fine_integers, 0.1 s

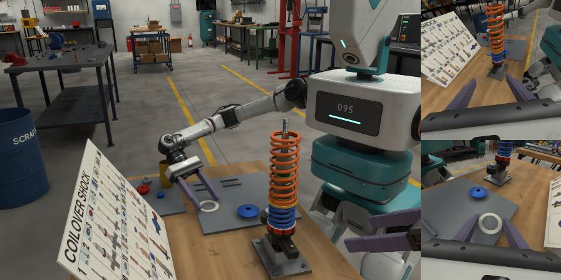R 439 -290 748, -9 81 -58, 99 11 0, 70. L 450 256 947, 8 -82 -57, -99 -10 0, 88. Base. Camera 984 512 1357, -54 -76 -37, -81 59 -4
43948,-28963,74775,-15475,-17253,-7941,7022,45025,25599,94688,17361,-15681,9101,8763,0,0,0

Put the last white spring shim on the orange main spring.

43907,-28871,76777,-15487,-17269,-7930,6133,45027,25596,94691,17361,-15681,9100,8763,-25,-7,1
